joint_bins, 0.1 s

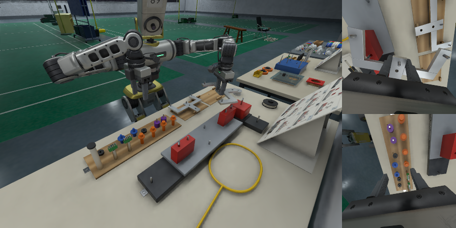R joints 109 68 -81 123 -69 108 -37, 329 -270 244, 0 0 -100, 100 9 0, 60. L joints 101 33 -90 92 -81 96 -58, 466 132 177, -1 1 -100, -89 46 1, 36. Torso joints 336. Base. Camera 846 -560 559, -60 54 -58, 66 75 1

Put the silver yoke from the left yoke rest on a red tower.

128 128 128 128 128 128 128 139 129 114 128 108 128 129 136 59 128 128 128 128
